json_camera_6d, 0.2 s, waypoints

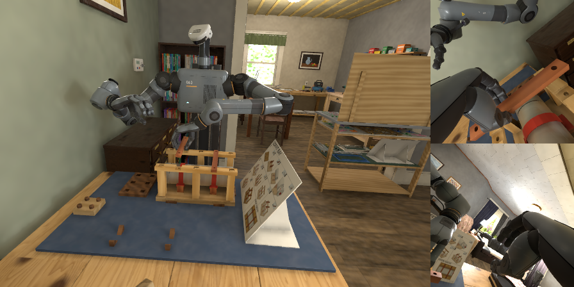R -270 -105 827, 67 74 -6, 63 -60 -49, 37, tips 16 20 124, 26 73 125, 6 73 125, -15 73 121. L -154 11 973, -25 90 36, 97 25 3, 18, tips 16 -29 123, 25 -63 124, 6 -63 124, -14 -62 121. Base. Camera 1322, 5 -94 -34
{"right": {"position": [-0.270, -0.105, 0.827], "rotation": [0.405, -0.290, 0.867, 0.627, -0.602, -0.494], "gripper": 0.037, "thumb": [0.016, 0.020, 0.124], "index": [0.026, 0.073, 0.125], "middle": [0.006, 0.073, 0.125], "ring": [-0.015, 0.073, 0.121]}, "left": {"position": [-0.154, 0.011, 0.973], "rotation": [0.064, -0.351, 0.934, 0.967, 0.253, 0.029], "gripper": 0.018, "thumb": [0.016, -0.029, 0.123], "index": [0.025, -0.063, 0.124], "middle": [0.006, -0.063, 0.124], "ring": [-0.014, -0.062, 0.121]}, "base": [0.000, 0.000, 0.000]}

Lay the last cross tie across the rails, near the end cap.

{"right": {"position": [-0.270, -0.106, 0.827], "rotation": [0.405, -0.290, 0.867, 0.627, -0.602, -0.494], "gripper": 0.036, "thumb": [0.017, 0.020, 0.124], "index": [0.026, 0.073, 0.125], "middle": [0.006, 0.073, 0.125], "ring": [-0.015, 0.074, 0.121]}, "left": {"position": [-0.157, 0.039, 0.984], "rotation": [0.062, -0.350, 0.935, 0.967, 0.254, 0.030], "gripper": 0.003, "thumb": [0.019, -0.060, 0.111], "index": [0.024, -0.046, 0.118], "middle": [0.006, -0.054, 0.121], "ring": [-0.014, -0.057, 0.119]}, "base": [0.000, 0.000, 0.000]}
